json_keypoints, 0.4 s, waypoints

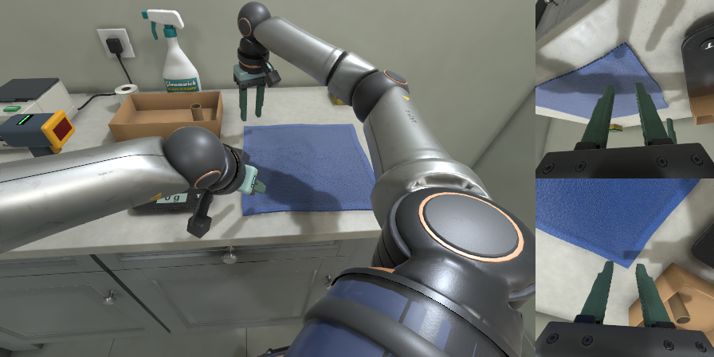R 524 -484 963, 17 -6 -98, 36 93 0, 32. L 341 -295 959, 21 -56 -80, 94 35 0, 30. Camera 93 -61 1321, 47 -53 -71, -75 -66 0
{"right": {"points": [504.1, -477.1, 1080.8, 514.6, -508.3, 962.6, 533.4, -460.0, 962.8]}, "left": {"points": [315.6, -227.3, 1055.0, 364.1, -286.1, 959.1, 317.6, -303.4, 959.0]}}

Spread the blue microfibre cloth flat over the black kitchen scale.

{"right": {"points": [503.6, -474.7, 1034.3, 514.7, -504.4, 916.0, 532.2, -459.3, 916.2]}, "left": {"points": [315.6, -231.3, 1013.4, 364.0, -290.0, 917.3, 317.5, -307.2, 917.2]}}
